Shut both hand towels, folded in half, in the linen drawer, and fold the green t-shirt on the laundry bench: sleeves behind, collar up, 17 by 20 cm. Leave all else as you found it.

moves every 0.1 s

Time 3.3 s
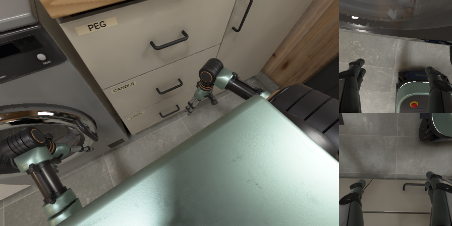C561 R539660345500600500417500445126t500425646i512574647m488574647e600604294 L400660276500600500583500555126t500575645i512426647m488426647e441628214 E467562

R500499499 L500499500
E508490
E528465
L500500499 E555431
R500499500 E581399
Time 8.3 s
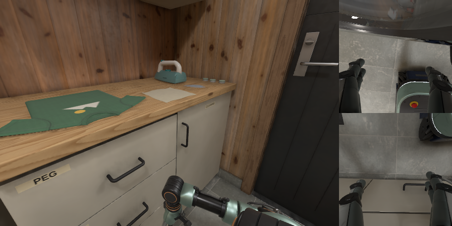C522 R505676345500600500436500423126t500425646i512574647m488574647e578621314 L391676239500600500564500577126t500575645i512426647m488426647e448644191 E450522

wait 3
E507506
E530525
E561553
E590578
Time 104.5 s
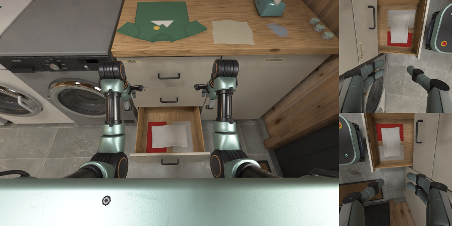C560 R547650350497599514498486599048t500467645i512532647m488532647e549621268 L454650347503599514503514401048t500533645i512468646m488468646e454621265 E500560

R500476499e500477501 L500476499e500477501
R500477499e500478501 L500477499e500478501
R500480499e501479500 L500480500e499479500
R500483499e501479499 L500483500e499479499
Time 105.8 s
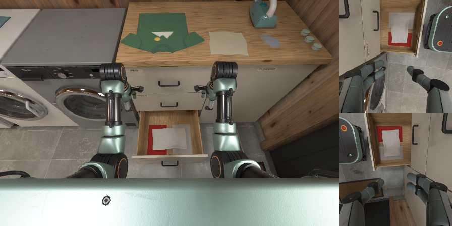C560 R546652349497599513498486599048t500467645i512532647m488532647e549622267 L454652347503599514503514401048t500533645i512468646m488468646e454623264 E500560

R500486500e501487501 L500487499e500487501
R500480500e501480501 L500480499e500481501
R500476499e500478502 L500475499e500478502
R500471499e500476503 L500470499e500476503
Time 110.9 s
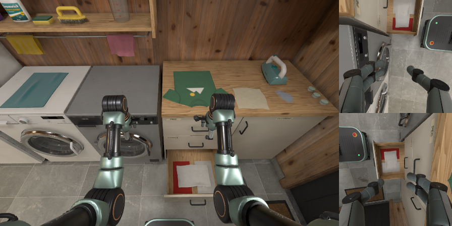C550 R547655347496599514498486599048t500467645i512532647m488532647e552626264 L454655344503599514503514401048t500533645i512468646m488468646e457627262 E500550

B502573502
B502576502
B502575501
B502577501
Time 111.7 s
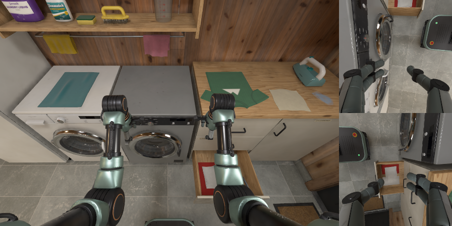C550 R547655347497599514498486599048t500467645i512532647m488532647e553626264 L454655344503599514503514401048t500533645i512468646m488468646e458627262 E500550

B502567501
B502561501
B502559501
B502553501
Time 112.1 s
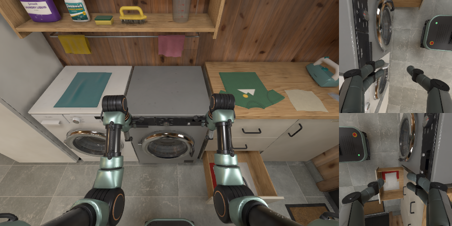C550 R547655347497599514498486599048t500467645i512532647m488532647e552626264 L454655344503599514503514401048t500533645i512468646m488468646e457627262 E500550

B501548501
B501543501
B501536501
B501529501
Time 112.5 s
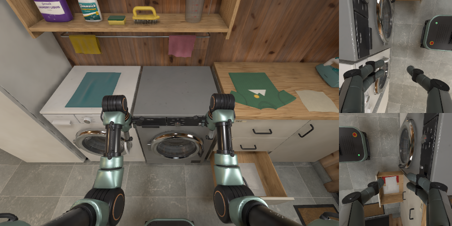C550 R547655347497599514498486599048t500467645i512532647m488532647e551626264 L454655344503599514503514401048t500533645i512468646m488468646e456627262 E500550

B501523500
B500516500
B500509500
B501504500
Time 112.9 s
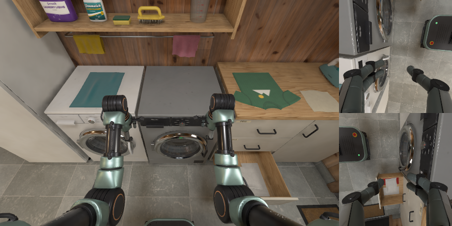C550 R547655347497599513498486599048t500467645i512532647m488532647e550626264 L454656344503599514503514401048t500533645i512468646m488468646e455627262 E500550

B503506500
B506514500
B510524500
B515532501
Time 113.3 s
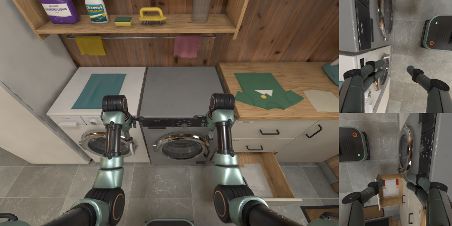C550 R546656347496599514498486599048t500467645i512532647m488532647e548626265 L453655345502599514503514401048t500533645i512468646m488468646e453627262 E500550

B518539501
B521547501
B523552500
B525557501
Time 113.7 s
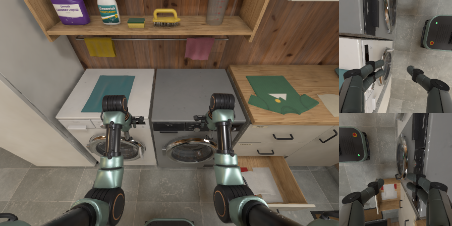C550 R546656347496599514498486599048t500467645i512532647m488532647e548626265 L454655344503599514503514401048t500533645i512468646m488468646e453627262 E500550

B527560501
B528564501
B529566501
B530568501
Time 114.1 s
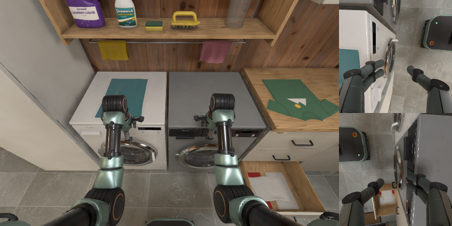C550 R546655347496599514498486599048t500467645i512532647m488532647e552626263 L454655344503599514503514401048t500533645i512468646m488468646e457627261 E500550

B530566501
B529564501
B528562501
B526560501
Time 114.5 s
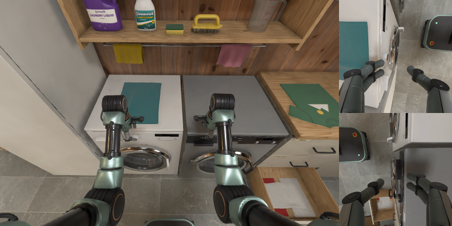C550 R547655347497599513498486599048t500467645i512532647m488532647e552626263 L454655344503599514503514401048t500533645i512468646m488468646e457627260 E500550

B524554501
B521548501
B519542500
B515535500
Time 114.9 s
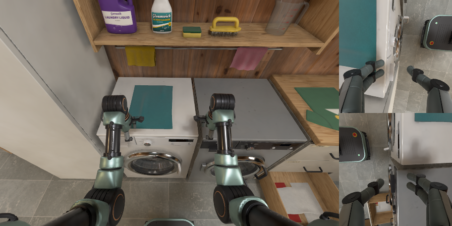C550 R547655347497599513498486599048t500467645i512532647m488532647e552626263 L455656344503599514503514401048t500533645i512468646m488468646e457627261 E500550

B512527500
B509519501
B505510500
B504505500
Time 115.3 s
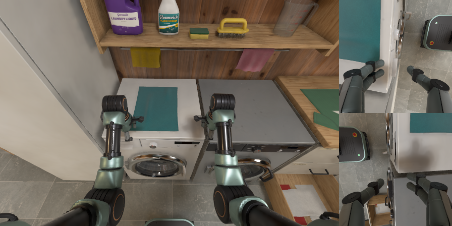C550 R547655347497599513498487599048t500467645i512532647m488532647e550626264 L455656344503599514503514401048t500533645i512468646m488468646e455627261 E500550

B510506500
B521512500
B534519500
B544524499
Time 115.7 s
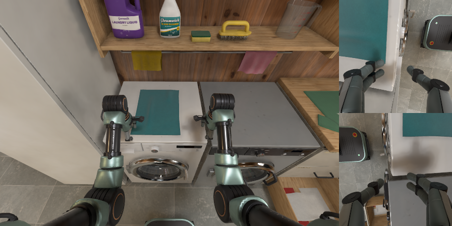C550 R546655348496599514498486599048t500467645i512532647m488532647e549626265 L453655346502599514503514401048t500533645i512468646m488468646e454627262 E500550

B552528499
B556530499
B558532500
B554530500
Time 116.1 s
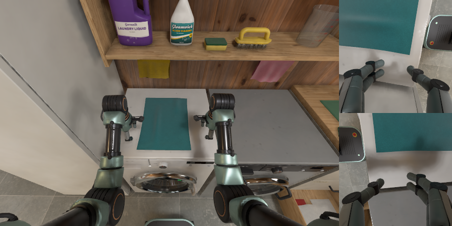C550 R547656347497599513498487599048t500467645i512532647m488532647e551626261 L454656344503599514503514401048t500533645i512468646m488468646e456626259 E500550

B549527500
B542523499
B532517499
B520511500
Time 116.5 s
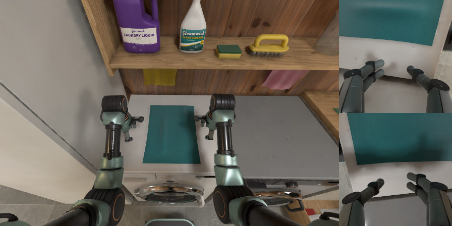C550 R547655346497599513498487599048t500467645i512532647m488532647e550626261 L454656343503599514503513401048t500533645i512468646m488468646e456627259 E500550

B509504500
hold
hold
hold
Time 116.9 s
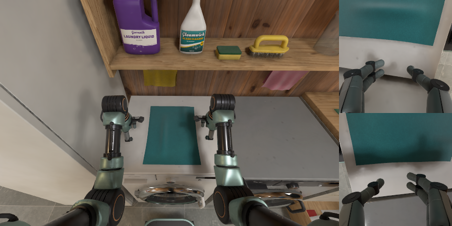C550 R546655347496599514498486599048t500467645i512532647m488532647e548626265 L454655344503599514503514401048t500533645i512468646m488468646e453627262 E500550

hold
hold
hold
hold
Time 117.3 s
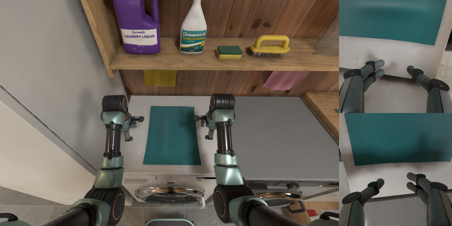C550 R547656347497599513498487599048t500467645i512532647m488532647e549626264 L454656344503599514503514401048t500533645i512468646m488468646e454626262 E500550

hold
hold
R500500500 L501499500
R498502506499500500500 L503502507499500500500
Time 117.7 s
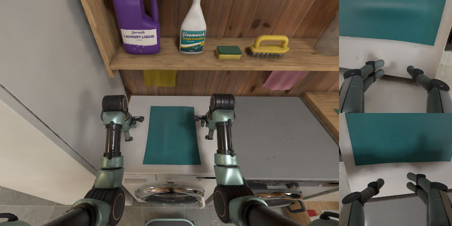C550 R546656347496599513498487599048t500467645i512532647m488532647e549626265 L454655345503599514503514401048t500533645i512468646m488468646e454627262 E500550

R496504512497501500500 L507504515498501500500
R494507516496501499500 L510507519496501501500
R494510517496501499500 L512509521496501501500
R493511517496501500500 L514510521496501500500
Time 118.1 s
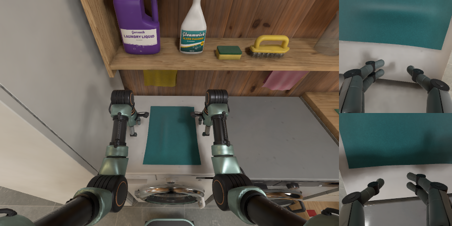C550 R544659354498600507499493600048t500467645i512532647m488532647e548622271 L458659353502600508502508400048t500533645i512468646m488468646e455622270 E500550

R492512516496501500500 L515511520496501500500
R491513514496501499500 L516513517496501501500
R490515513496501499500 L517515515496502501500
R489516511 L518516513
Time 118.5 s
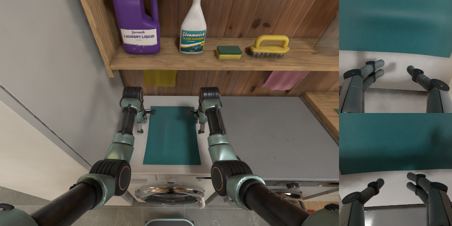C550 R540666360499600501500499600048t500467645i512532647m488532647e548617279 L465665360501600501500501400048t500533645i512468646m488468646e458616279 E500550

R489517510499500500500 L517516511499500500500
R490517507 L516517508
R491516506500500499500 L517517506500500501500
R491515504 L516516505
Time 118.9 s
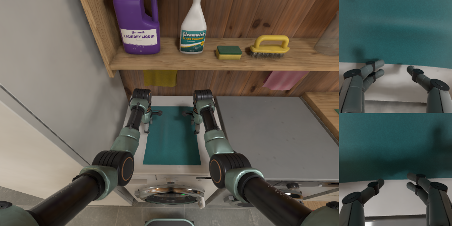C550 R536673363500600500500500600048t500467645i512532647m488532647e546613283 L472673364500600500500500400048t500533645i512468646m488468646e460611284 E500550

R492512503500500499500 L513513503500500501500
R495508501 L507508501
hold
L500499498
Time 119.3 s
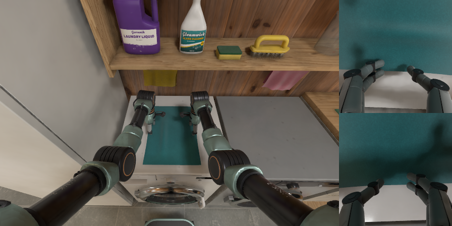C550 R534676364500600500500500600048t500467645i512532647m488532647e545611285 L475676365500600500500500400048t500533645i512468646m488468646e461608286 E500550

L500499498
hold
hold
R500502498 L499502499
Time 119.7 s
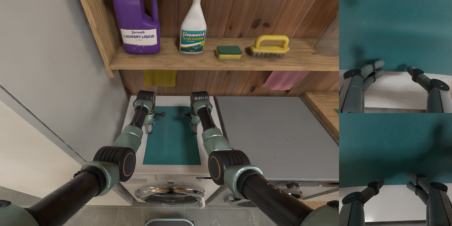C550 R534676364500600500500500600048t500467645i512532647m488532647e545611285 L475676365500600500500500400048t500533645i512468646m488468646e461608286 E500550

R500505498 L499505499
R500506497 L499506498
R500505498 L500505498500500499500
R500503497 L500503498
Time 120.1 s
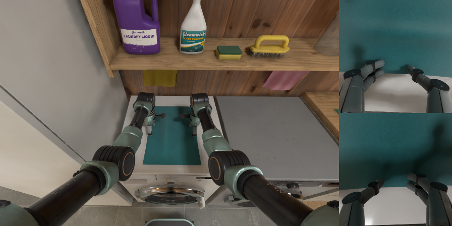C550 R534679364500600500500500600048t500467645i512532647m488532647e545611285 L475679365500600500500500400048t500533645i512468646m488468646e461608287 E500550

hold
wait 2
R499499499
hold
L499498497
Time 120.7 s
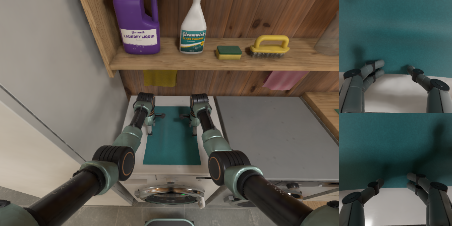C550 R534679364500600500500500600048t500467645i512532647m488532647e545611285 L475679365501600500500500400048t500533645i512468646m488468646e461608287 E500550

hold
hold
hold
L500500499
R500500499 L500501499
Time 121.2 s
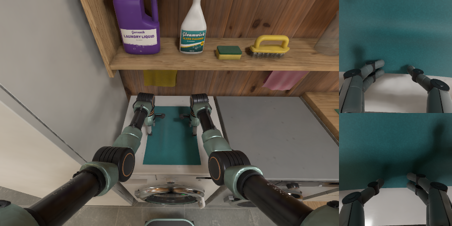C550 R534679364500600500500500600048t500467645i512532647m488532647e545611285 L475679364501600500500500400048t500533645i512468646m488468646e461608286 E500550

R500501499 L500502499
R500502499
R500502498 L499501498
R501502498 L499502498
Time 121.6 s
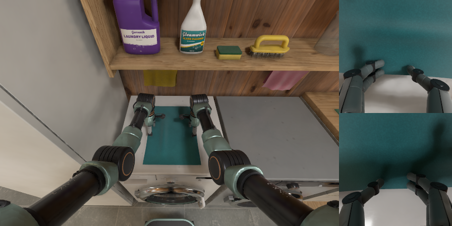C550 R534680364500600500500500600048t500467645i512532647m488532647e545611285 L475680365501600500500500400048t500533645i512468646m488468646e461608287 E500550

R501502498i500499500 L500503498
L500502498
L500502498
Lt500499501
R500502498 Lm500501501
Rt500501500
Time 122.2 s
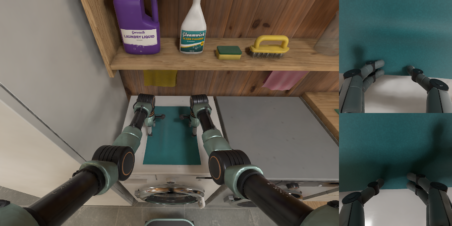C550 R534680364500600501500499600048t500467645i512532647m488532646e546611286 L475681365501600501500501400048t500533646i512468646m488468647e461608287 E500550

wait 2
Rt500504500i500495500m500496500 Lt500495500i500504501m500505500
Rt500505500m500495500 Lt500494500m500506500
Ri500495500 Li500505500
Rt500505500i500495500m500495500 Lt500494500i500506500m500506500
